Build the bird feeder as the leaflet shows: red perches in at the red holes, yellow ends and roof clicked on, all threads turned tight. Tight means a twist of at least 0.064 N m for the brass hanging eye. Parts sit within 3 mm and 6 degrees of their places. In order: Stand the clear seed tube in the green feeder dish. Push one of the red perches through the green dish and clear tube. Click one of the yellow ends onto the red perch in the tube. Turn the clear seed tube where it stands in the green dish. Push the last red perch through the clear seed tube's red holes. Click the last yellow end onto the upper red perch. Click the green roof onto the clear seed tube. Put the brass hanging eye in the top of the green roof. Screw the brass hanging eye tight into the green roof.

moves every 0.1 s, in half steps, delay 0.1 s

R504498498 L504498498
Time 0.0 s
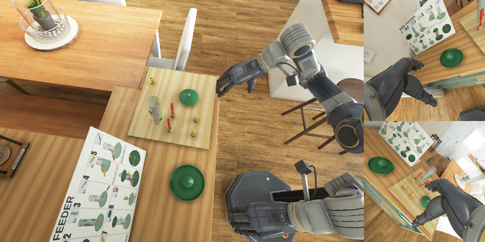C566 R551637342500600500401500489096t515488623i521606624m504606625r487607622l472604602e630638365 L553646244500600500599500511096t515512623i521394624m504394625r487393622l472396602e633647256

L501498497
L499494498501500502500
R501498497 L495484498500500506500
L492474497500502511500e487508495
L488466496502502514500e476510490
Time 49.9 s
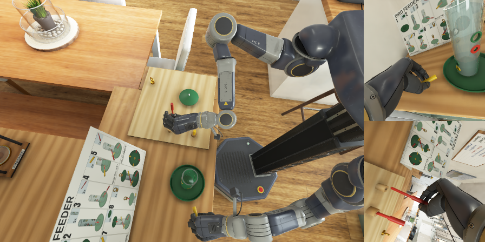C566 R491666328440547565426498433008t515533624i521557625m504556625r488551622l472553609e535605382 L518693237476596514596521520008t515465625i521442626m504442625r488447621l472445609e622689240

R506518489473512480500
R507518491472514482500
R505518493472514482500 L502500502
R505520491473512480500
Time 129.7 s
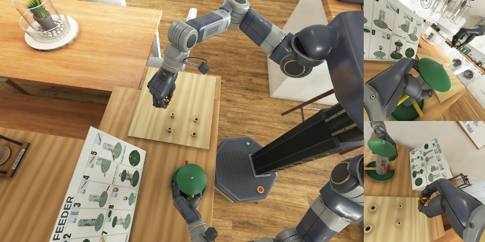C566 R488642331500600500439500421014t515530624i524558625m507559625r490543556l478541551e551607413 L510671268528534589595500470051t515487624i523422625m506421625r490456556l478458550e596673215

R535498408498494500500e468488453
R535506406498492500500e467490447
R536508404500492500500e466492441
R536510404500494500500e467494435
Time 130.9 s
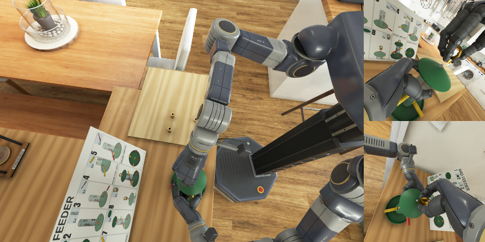C566 R510646269501600501452501412014t516530624i524558625m507559625r490543556l478541551e534601370 L510671267528534589595500470051t515487624i523422625m506421625r490456556l478458550e596673215

R501498506
hold
hold
hold
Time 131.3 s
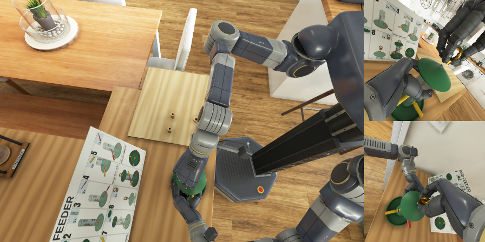C566 R511646267501600500452501412014t516529624i524558625m506559625r490543556l478541551e534602368 L510671268528535589595500470051t515487624i523422625m506421625r490456556l478458550e596673215

hold
R503500505
hold
R501498504
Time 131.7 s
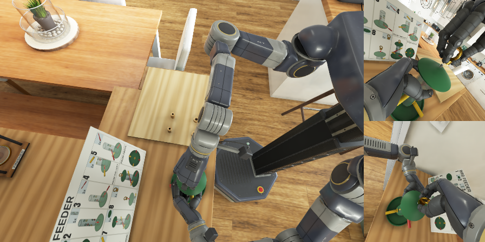C566 R511647267501600500452501412014t516529624i524558625m506559625r490543556l478541551e534602368 L510671267528534589595500470051t515487624i523422625m506421625r490456556l478458550e596673215

hold
hold
R502502500502500500500
R502504498504500501500
R502508500
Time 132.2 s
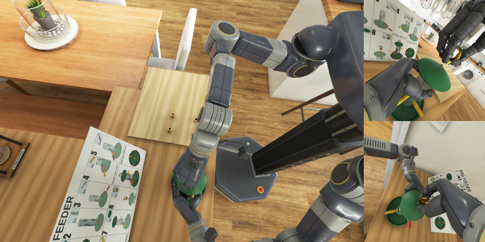C566 R511647267501600501452501412014t516529624i524558625m506559625r490543556l478541551e534602368 L510671267528534589595500470051t515487624i523422625m506421625r490456556l478458550e596673215

R502512502
R504514503
R504512503
R502508502
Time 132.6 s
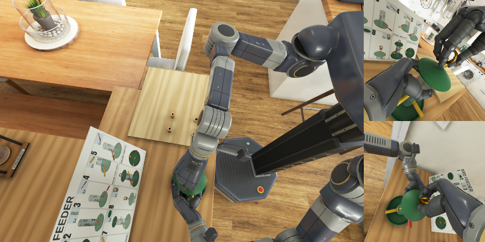C566 R511650267501600502452502412014t516529624i524558625m506559625r490543556l478541551e534603367 L510671267528534589595500470051t515487624i523422625m506421625r490456556l478458550e596673215

hold
Rt501514496m500495498
Rt501515496i498494498m500494498
R502500502500504500500t501518494i498492497m500493497
R502500502500530500500e505474491
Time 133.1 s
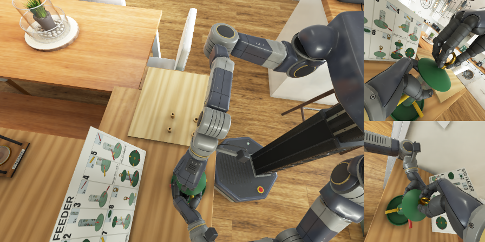C566 R511650267501600502452502412014t516529624i524558625m506559625r490543556l478541551e534603367 L510671267528534589595500470051t516487624i523421625m506421625r490456556l478458550e596673215

R502500502502558502500
R504500503502572502500t502517495
R504500503500574502500
R502500502500572502500e514468443
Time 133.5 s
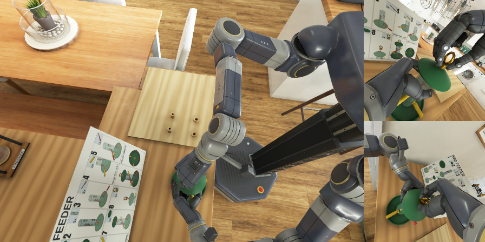C566 R511651267501600502424502435013t516530624i524558625m507559625r490543556l478541551e535596363 L510671267529534589595500470051t516487624i523421625m506421625r490456556l478458550e596674215

R502500502500566502500t501513496i499495498m499494497
R502500500500542500500t500504499i500498499m500498499
Rt500499500i500501500m500501500
R501500504500502500500t500498500i500502500m500502500 Lt500481497m500509498
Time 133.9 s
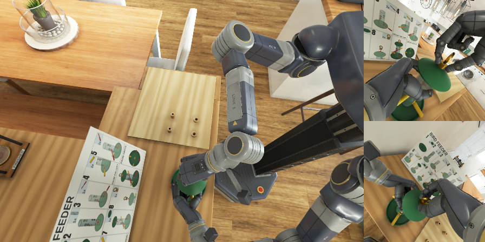C566 R511651267501600502403501476014t515529624i524558625m506559625r490543556l478541551e538591352 L510671267529534589595500470051t516487624i523421625m506421625r490456556l478458550e596673215

Rt501497500i500504500m500503500
Rt501496500i500505500m500504500
Rt500489500i500514500m500514500r500498504l500500503
Ri500514501m500514501r500499504l500499503
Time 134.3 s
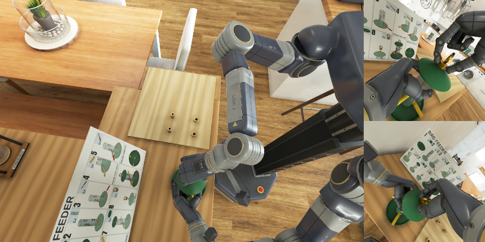C566 R510651267501600502403501477019t516527624i524561625m506562625r490543556l478541551e538591352 L510671268529534589595500470051t515487624i523421625m506421625r490456556l478458550e596673215

Rt499494500m500511500r500498507l501498506
Ri500505500l500499504
Rr500500504l500500503
Rr500500502l500500502
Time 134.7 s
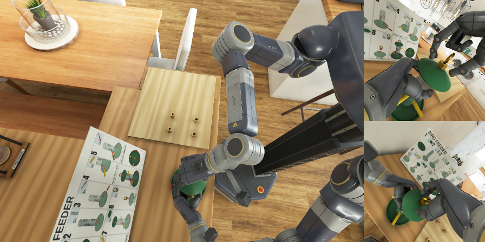C566 R511651267501600502403501476043t515517624i524575626m506576625r490541562l478540556e538591352 L510671267528534589595500470051t515487624i523421625m506421625r490456556l478458550e596673215

R500496502500500498500r500500502
R490486501502500486500
R482478497504498474500r500500502l501500501
R484486484506486475500
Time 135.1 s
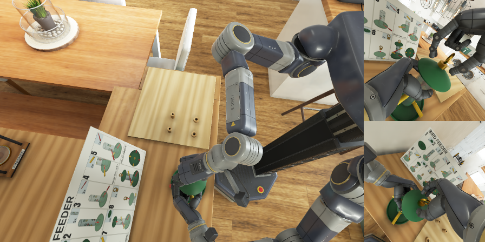C566 R510650267503600502403504476044t515517624i524576625m506576625r490541565l478540558e538592352 L510671267528534589595500470051t515487624i523421625m506421625r490456556l478458550e596673215

R490498470504474482500
R490502468503470492500
R486500474502470498500
R480498485500468500500e500512484
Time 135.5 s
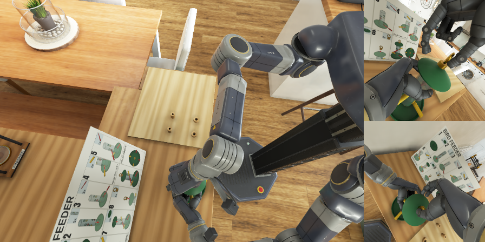C566 R507648262519598509410521462045t515516624i524576625m506576625r490541566l479540559e538597345 L510671267528534590595500470050t515487624i523421625m506421625r490456556l478458550e596673215

R477498495498468500500e499510496
R479500509498470502500
R485500518500472502500
R494498525500482500500t499502499
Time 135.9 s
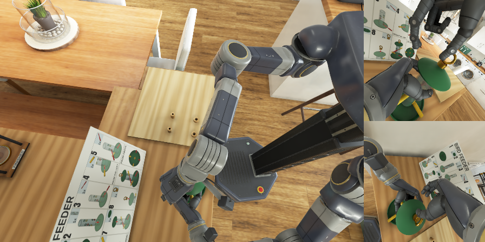C566 R502648260516598513422521441045t516517624i524576625m506576625r490541566l479540559e537599344 L510671267529534589595500469050t515486624i523421625m506421625r490456556l478458550e596673215

R504498531
R514500530t498500500
R523498523
R528498514t499497501
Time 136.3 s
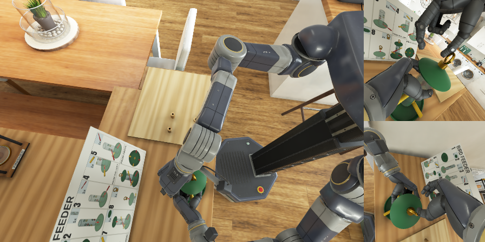C566 R501648265515598514427521435041t516520624i524576625m506576625r490541566l479540559e536600351 L511671268529534589595500469051t515486624i523421625m506421625r490456556l478458550e596673215

R532498502
R529500492e503492494
R525500481t501497500
R516498474
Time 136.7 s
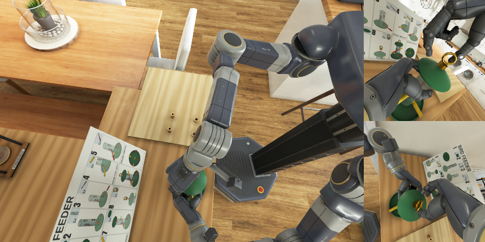C566 R507648266515598514427521435043t514518624i524576625m506576625r490541566l479540559e536598353 L510671267528534589595500470051t515487624i523421625m506421625r490456556l478458550e596673215

R506498473t502498500 Lt502482497
R493500477t503500500
R482500481
R475498490t502503500
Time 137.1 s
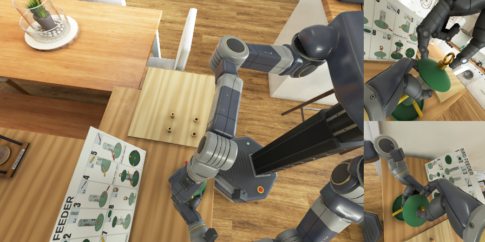C566 R509648260516598515427521435047t514514624i524576625m506576625r490541566l479540559e537599347 L510671267528534590595500470050t515487624i523421625m506421625r490456556l478458550e596673215

R474498500
R474498511t500504500
R479498521t499504500
R488498531t499504500
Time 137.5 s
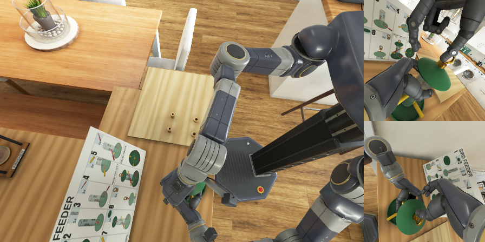C566 R503648259516598514427521435045t517516625i524576625m506576625r490541566l479540559e537601344 L510671267529534589595500469050t516486624i523421625m506421625r490456556l478458550e596673215

R500500532t498502500e494494527
R510500532
R518498527t497499500
R528498516t498498500
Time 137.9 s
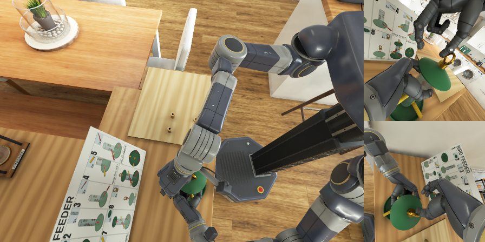C566 R501649265515598514427521436041t516520624i524576625m506576625r490541566l479540559e536599350 L511671268529535589595500469051t516487624i523421625m506421625r490456556l478458550e596673215

R531498506t499497500
R531500494
R527500484t500496500
R519500476t501497500
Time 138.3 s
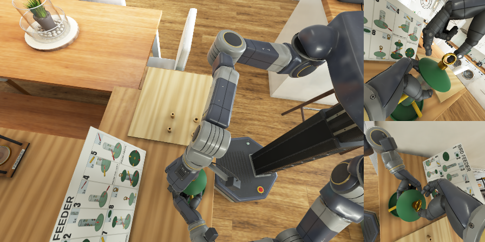C566 R506648267515598514427521435042t514520624i524576625m506576625r490541566l479540559e535599353 L510671267528534589595500470051t515487624i524422625m507421625r490456556l478458550e596673215

R510500475500498500500
R498498473500492500500t502499500
R489498474500486500500t503500500
R482498481498478502500t503501500e503508476
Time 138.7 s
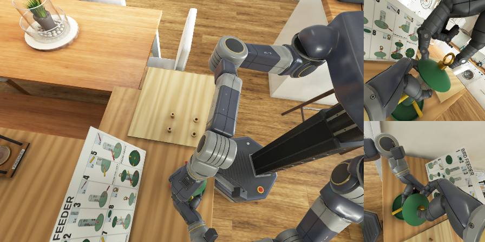C566 R509649261515598515428521434046t513515624i524576625m506576625r490541566l479540559e536600347 L510671267528534590595500470050t515487624i523422625m507421625r490456556l478458550e596673215

R479498491498472502500t502503500
R481498503500470500500t501504500
R486500514500468500500t500505500
R493498523500468500500t498504500
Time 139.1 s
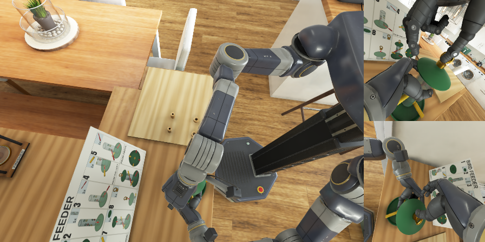C566 R504649257512598518443521420046t517515624i524576625m506576625r490541566l479540559e537602344 L510671267529534589595500470050t516486624i523421625m506421625r490456556l478458550e596673215

R502500529500470500500
R514500528500468500500t497500500
R525500526500468500500t497499500e494504527
R534500517498470500500t498498500
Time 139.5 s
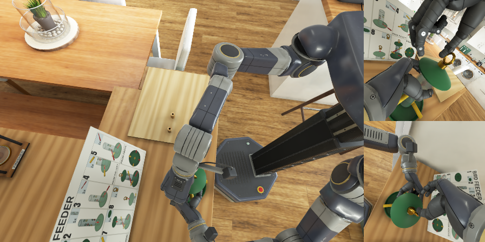C566 R503649262508598520461521410041t516520624i524576625m506576625r490541566l479540559e535605348 L511671268529534589595500469051t516486624i523421625m506421625r490456556l478458550e596673215

R539498508500468500500t499497500
R541498496500468500500t501496500
R538498491498472500500t502501500i500496500m500496500
R521496507488482500500t503504500i499499500m500499500
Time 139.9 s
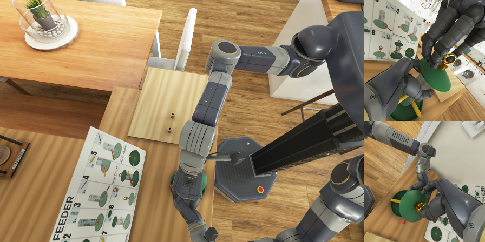C566 R511649264502598521488521403043t512519624i524576625m506576625r490541566l479540559e534606351 L511671267529535589595500470051t515487624i524422625m507421625r490456556l478458550e596674215

R500496526478494501500t503511499i499497500m500497500r500500498l500500499
R485504534474500500500t502516497i499494499m500495499r500500497l500500497
R482510526474502500500t501517496i499492499m500493498e494532556
R490508513484502500500t500494501i501500500m500500501r500500501l500500501
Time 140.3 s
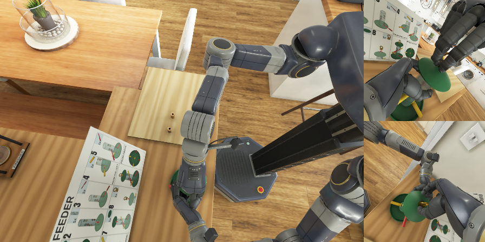C566 R512649267500600508496507400030t515527623i523572625m506573625r490541565l479540558e533611362 L510671267528534589595500470050t515487624i523421625m506421625r490456556l478458550e596674215

Rt499488502i501503501l500499503
Rt499484503
Rt499493501m500501500r500500501
Rt500499500
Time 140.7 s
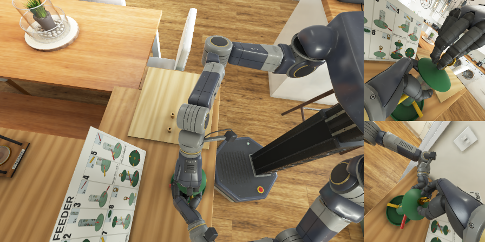C566 R511650268500600500495500400035t515522624i524572625m506572626r490541566l478539559e532613366 L510671267528534589595500470050t515487624i523421625m506421625r490456556l478458550e596674215

hold
hold
R504502499500498500500t500501500
R504506499t500505500i500495500m500495500
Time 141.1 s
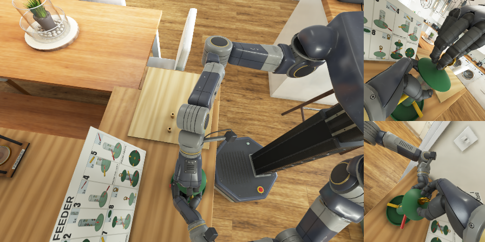C566 R511650268500600501495501400037t515521624i524572625m506572625r490540566l478539560e532613366 L510671267528534589595500470050t515487624i523421625m506421625r490456556l478458550e596674215

R504504501498498500500
Ri500495500m500495500
Rt500504500i500495500m500495500
Ri500495500m500495500
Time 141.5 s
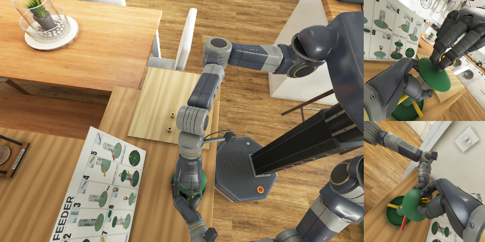C566 R511651267500600500496500400027t515525624i524567625m506568625r490540566l478539560e532615366 L510671267528534589595500470050t515487624i523421625m506421625r490456556l478458550e596674215

Rt500503500i500495500m500495500
Rt500504500i500495500m500495500
Ri500495500m500495500
Rt500504500i500495500m500495500
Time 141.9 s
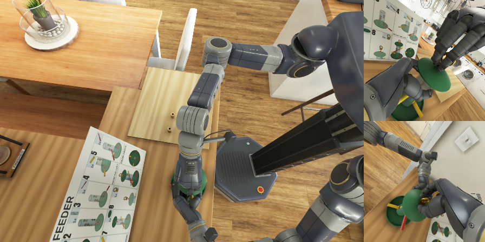C566 R511651267500600500496500400018t515528624i524562625m506562625r490540566l478539560e532614366 L510671267528534589595500470050t515487624i523421625m506421625r490456556l478458550e596674215

Rt500499500i500494500m500494500
Ri500499500m500493499
Rm500492499
Rm500492498
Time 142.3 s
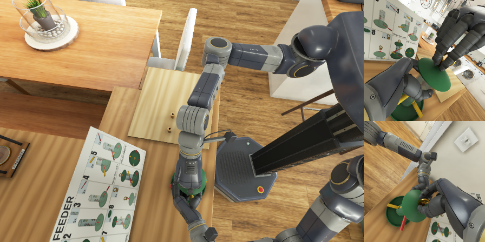C566 R511651267500600500496500400016t515527625i524557626m507559627r490540566l478539560e532614366 L510671268529534589595500470051t515487624i523421625m506421625r490456556l478458550e596674215

Rt500505499i499498499m499496498
R501502504502500500500t500513497i499493498m499493496r500500499l501501499
Rt501521494i498490496m499490494r500500497l501501497
R502500502500510500500t502524492i498489496m499488494
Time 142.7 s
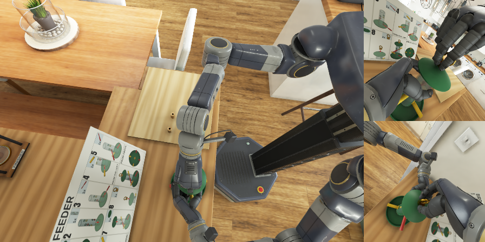C566 R511651267500600500496500400014t515527625i524556625m506557626r490540566l479539559e532614366 L510671268529534589595500470051t515487624i523421625m506421625r490456556l478458550e596674215

R502500502500534500500r500500497
R503498505500554502500t502522493r500500497l501500498
R503498505500562502500l501500498e505456511
R504500503500562500500i497489496r500500497l500500498
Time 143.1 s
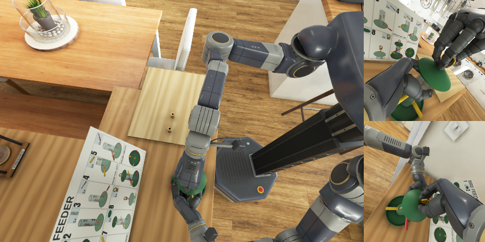C566 R511651267500600500473500404012t515529624i524556625m506557626r490540562l479540556e533611368 L510671267529534589595500470051t515487624i523421625m506421625r490456556l478458550e596674215

R502500502500562498500r500500497l500500498
R502500502500562498500e508458475
R504500503500562500500t505522493r500501497l500501498
R504500503500564500500
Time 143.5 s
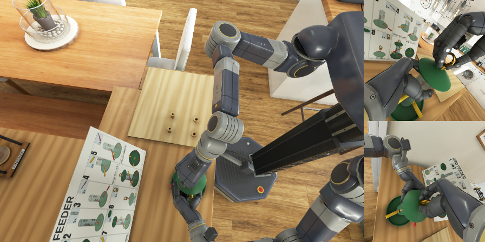C566 R511651267500600500428500431012t512529624i523555625m506557626r490540559l479540554e534601366 L510671268529534589595500469051t515487624i523421625m506421625r490456556l478458550e596674215

R504500503500564500500t508522493l500501498
R502500502500562500500e510480445
R502500502500562498500t511522493r499501499l500501499
R504500503500554498500
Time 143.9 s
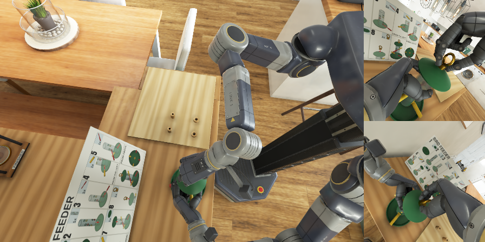C566 R511651267499600500404499472011t509529624i523554625m506558626r490541557l478541552e536595356 L511671268529534589595500469051t515487624i524421625m507421625r490456556l478458550e596673215

R504500503500530500500
Rt516522493r500501499
hold
Rt517523493
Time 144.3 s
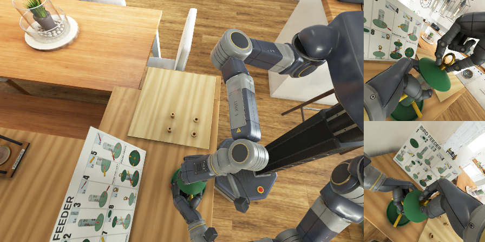C566 R511651267499600500401499490012t507529624i523553625m506559626r490542556l478542551e537595349 L511671268529534589595500469051t515487624i524421625m507421625r490456556l478458550e596673215

Rt517522494m499488495
Rt503510498i499497499m500494498
Rt490498499i500501500m501500500
Rt489495500i500503500m500502500
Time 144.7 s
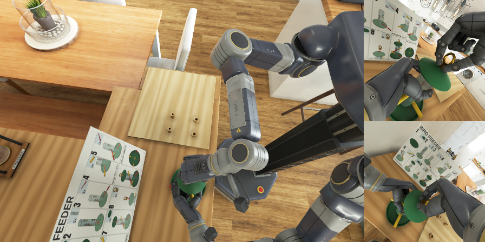C566 R511651267499600500401499490009t520532624i523552624m506559626r490543556l478542551e537595349 L511671268529534589595500469051t515487624i524421625m507421625r490456556l478458550e596673215

Rt489495499i500504500m500503500
Rt495496499i500505500m500504500
Rt500493500i501514501m500510500r500498502l500499502
Rt504490500i501521500m500516499r500499504l501498503
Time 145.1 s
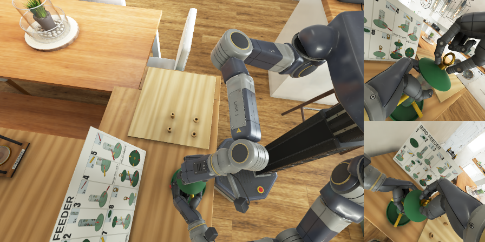C566 R511651267499600500400499490020t508525623i523558625m506563626r490543556l478542551e537595349 L510671268529535589595500469051t516487624i524421625m507421625r490456556l478458550e596673215

Rt505494501i500518500r500497505l501498505
Rt504498501i500508500m500506500r500499506l500499503
Rt503501500m500499500l500500502
R504482503500490500500t502501500i500498500r500501503l500500502
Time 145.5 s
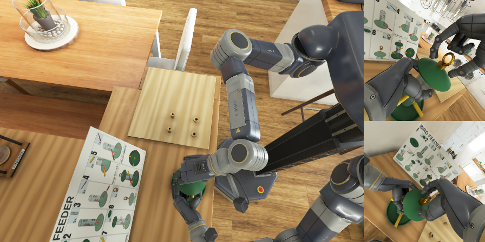C566 R511651267500600500400500490043t513518624i524576625m506577625r490540561l478539555e537595349 L510671267528534589595500470051t515487624i523421625m506421625r490456556l478458550e596673215

R504460503500476500500r500500502e503480523
R500450514500474500500i500499500r500500502e501478535 L501498504500506500500
R500454530500480500500r500500502l500500502e494500546 L501500504500514500500
R496466556498494500500e490512557 L500500502500518500500
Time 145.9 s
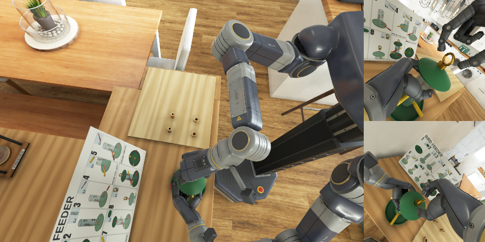C566 R511643269500600500403500475040t515519624i524575625m506574625r490540565l478539557e538591354 L510671267531534589594500466051t515487624i523421625m506421625r490456556l478458550e595673215

R494480584500508500500e494508572 L497500504500520500500
R492486598500514500500l501500501e495516576 L499502504500522500500
R492486600500516500500e501514579 L501502504500520500500
R492486600500516500500e511500578 L501502504498514500500
